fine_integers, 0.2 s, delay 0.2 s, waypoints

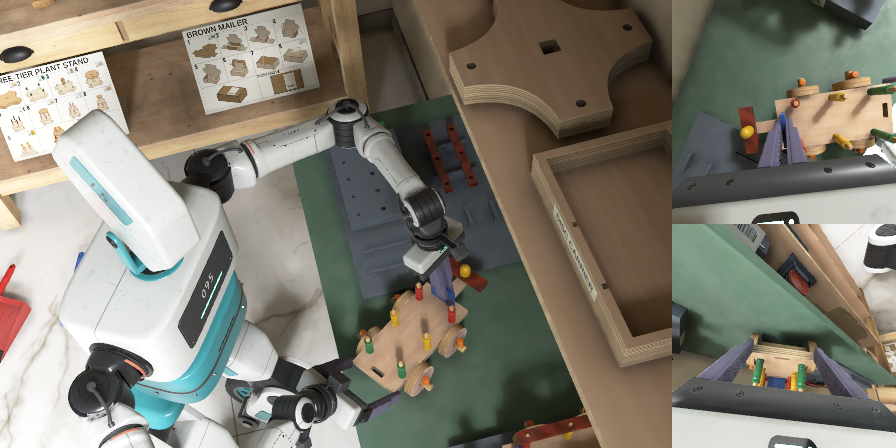R 420 22 61, 31 65 -70, -91 43 0, 110. L 523 229 114, 15 -7 -99, -43 -90 0, 8. Base. Camera 735 -601 1587, -27 52 -81, 95 30 -12
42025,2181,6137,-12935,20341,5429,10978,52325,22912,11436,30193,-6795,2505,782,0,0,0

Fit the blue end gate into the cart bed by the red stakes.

42029,2142,6100,-12859,20202,5522,9973,52329,22910,10363,30147,-6744,2557,0,-8,3,-1
